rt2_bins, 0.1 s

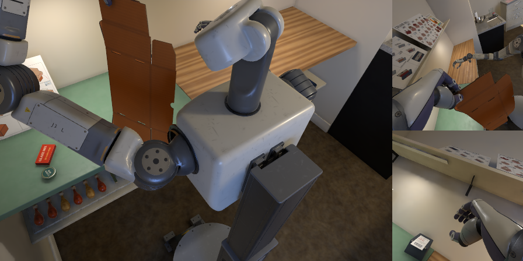R 686 -339 1176, 72 40 -56, 57 11 81, 30, tips 15 24 124, 21 69 125, 4 69 125, -13 70 122, -28 71 109. L 411 130 1566, -11 -10 -99, -40 92 -5, 0, tips 15 -40 124, 20 -51 126, 5 -51 125, -13 -49 122, -28 -50 109. Base. Camera -243 343 1873, 51 -38 -77, -57 -82 3

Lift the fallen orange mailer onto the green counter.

0 111 127 123 129 125 131 175 128 128 128 128 128 128 128 128 128 128 128 128 128 128 128 131 124 126 128 128 128 255 128 128 128 128 128 128 128 128 128 128 128 128 128 128 128 128 128 128
